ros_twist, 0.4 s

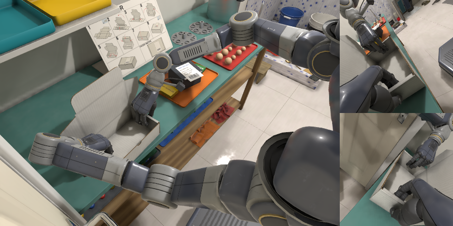R 532 16 864, 1 0 -100, 4 100 0, 6, tips 15 38 124, 23 59 124, 6 59 124, -10 44 56, -22 42 51. L 546 236 863, 0 0 -100, 3 100 0, 4, tips 14 -37 124, 23 -56 124, 5 -56 123, -11 -43 56, -22 -42 51. Base. Camera 162 411 1544, 36 -54 -76, -82 -58 2

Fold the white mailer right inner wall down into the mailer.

right_twist: {linear: {x: 0.002, y: -0.043, z: 0.006}, angular: {x: -0.01, y: 0.00, z: 0.01}}
right_gripper: {position: 0.001}
right_thumb: {thumb_x: 0.000, thumb_y: 0.002, thumb_z: 0.000}
right_index: {index_x: 0.001, index_y: -0.003, index_z: 0.000}
right_middle: {middle_x: 0.000, middle_y: -0.003, middle_z: -0.001}
right_ring: {ring_x: 0.000, ring_y: 0.000, ring_z: 0.000}
right_little: {little_x: 0.000, little_y: 0.000, little_z: 0.000}
left_twist: {linear: {x: -0.004, y: -0.043, z: 0.007}, angular: {x: 0.00, y: 0.00, z: 0.03}}
left_gripper: {position: 0.000}
left_thumb: {thumb_x: -0.003, thumb_y: 0.019, thumb_z: 0.009}
left_index: {index_x: 0.002, index_y: -0.008, index_z: 0.004}
left_middle: {middle_x: 0.001, middle_y: -0.010, middle_z: 0.007}
left_ring: {ring_x: 0.000, ring_y: 0.000, ring_z: 0.000}
left_little: {little_x: 0.000, little_y: 0.000, little_z: 0.000}
cmd_vel: {linear: {x: 0.000, y: 0.000}, angular: {z: 0.000}}
